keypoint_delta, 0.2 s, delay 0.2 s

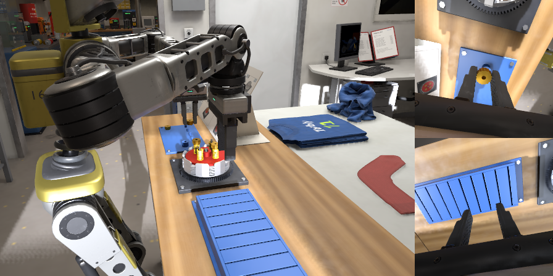R 34 266 597, 0 100 0, -23 0 97, 40. L -66 352 1036, 0 100 0, -97 0 -24, 23. Base. Camera 468, -1 37 93, 100 2 0

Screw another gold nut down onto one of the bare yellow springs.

R500500500501501501501501501 L517485406527499500477499500 B500500500
